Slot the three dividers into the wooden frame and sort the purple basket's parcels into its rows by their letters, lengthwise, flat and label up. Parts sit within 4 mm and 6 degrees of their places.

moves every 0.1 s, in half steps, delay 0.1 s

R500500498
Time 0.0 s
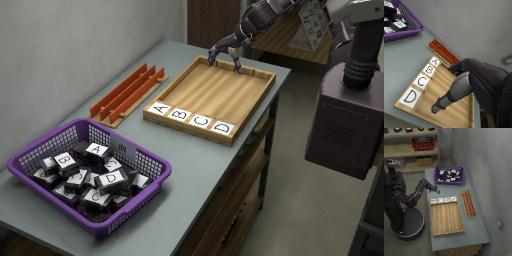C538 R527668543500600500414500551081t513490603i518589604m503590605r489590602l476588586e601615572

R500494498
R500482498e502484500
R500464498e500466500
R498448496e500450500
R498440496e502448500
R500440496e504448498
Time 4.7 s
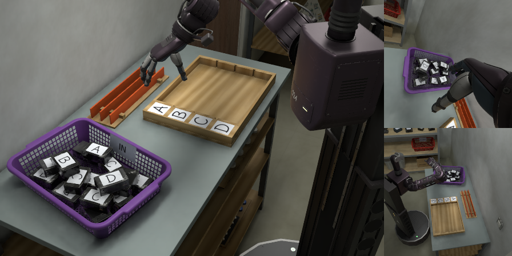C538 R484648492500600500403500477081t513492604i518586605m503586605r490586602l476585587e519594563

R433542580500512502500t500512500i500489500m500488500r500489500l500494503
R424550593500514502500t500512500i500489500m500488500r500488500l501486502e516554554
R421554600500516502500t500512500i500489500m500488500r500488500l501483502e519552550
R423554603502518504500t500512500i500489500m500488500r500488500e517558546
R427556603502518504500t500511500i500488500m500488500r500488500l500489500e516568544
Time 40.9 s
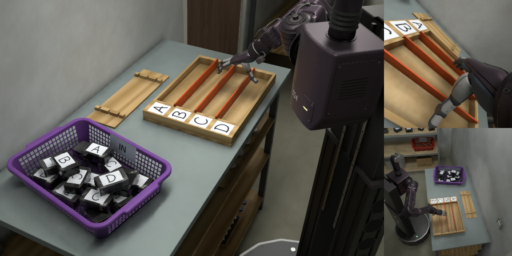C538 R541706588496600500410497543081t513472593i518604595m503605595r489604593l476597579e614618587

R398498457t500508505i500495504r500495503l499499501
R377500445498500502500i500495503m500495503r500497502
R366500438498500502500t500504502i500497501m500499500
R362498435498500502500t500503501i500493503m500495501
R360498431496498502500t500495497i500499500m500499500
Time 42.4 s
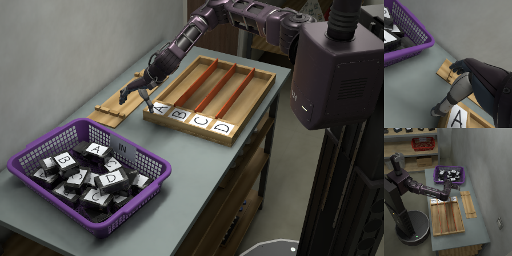C538 R454706542494600492409498542081t513485600i518594601m503595602r489595599l476593582e525638584

R412498380496500504500
R425498371496500504500e425512394
R437498371496498504500e433508390
R446498378496498502500
R456502399
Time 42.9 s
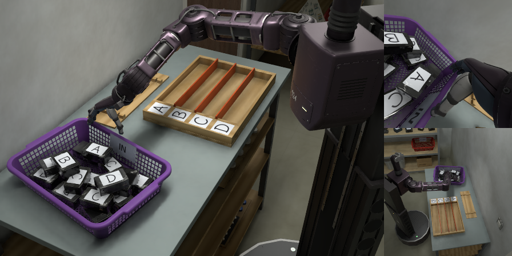C538 R435706514493599489409498541081t513485600i518594601m503595602r489595599l476593582e505641560

R469512428498500502500
R484514460
R495510485
hold
hold
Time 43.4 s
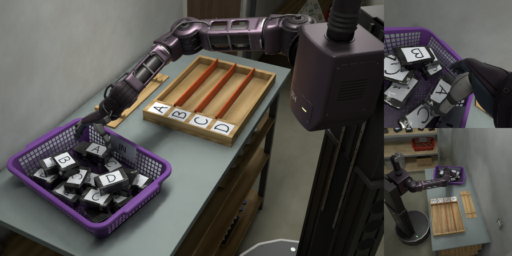C538 R429708501492599487409498541081t513485600i518594601m503595602r489595599l476593582e499644545

hold
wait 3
R506498499
hold
hold
hold
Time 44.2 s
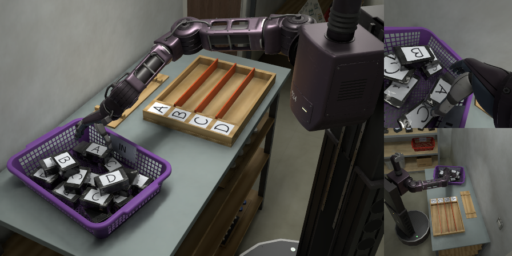C538 R430708501492599487409498541081t513485600i518594601m503595602r489595599l476593582e499644545

R506516501498502500500
R510534501498504500500
R510544501
R506540499
R502526498
hold
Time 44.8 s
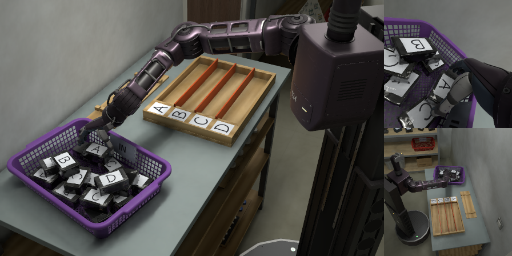C538 R431715502492599487410499543081t513485600i518594601m503595602r489595599l476593582e500648544

R502500498
hold
hold
Rt500504503i500494503m500496503r500494503l501492505
hold
Rt500505503i500494503m500495503r500495502
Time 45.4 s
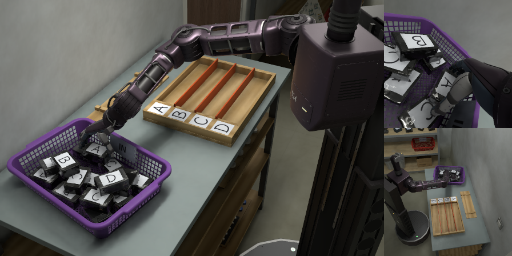C538 R431716502492599487410499543081t513486602i518592603m503593604r489593601l476589585e500649544

Rt500506502i500496502m500494501r500495501
Ri500496501m500494500r500495500
Ri500494501r500495500l500502499
Rt500498499i500499500m500496500r500495500l500504498
Ri500501500m500495500r500495500
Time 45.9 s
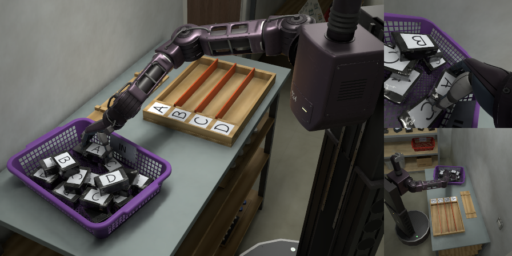C538 R431716502492599487410499543081t513491604i518585605m503585605r489585602l477586587e500649544

Rm500495500r500501500
Rm500495500r500502500
Rt500511503i500497501m501500500r500499500l500499500
Rt500517503i500494501m500499500r500499500
Rt500522504i500491502m500496500r500498500
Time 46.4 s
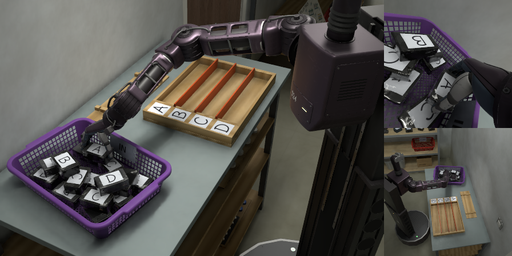C538 R431716502492599487410499543081t513491603i518585606m504583605r489584602l477588586e500649544

Ri500491502m500492501r500496501l500503498
R502488498t499517502m500491500
R502472500
R507446507500504500500m500492500e500468518
R514420518500512500500e503452530
